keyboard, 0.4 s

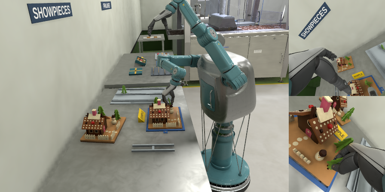R 138 652 1386, 21 98 0, -98 21 3, 2, tips 15 39 124, 21 56 125, 5 56 125. L 78 187 1396, -6 100 -1, 98 6 21, 96, tips 15 12 123, 21 -106 124, 4 -106 125. Base. Camera 711, -2 39 92, 100 6 0

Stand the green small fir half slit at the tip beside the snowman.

R> a1 f2 x2
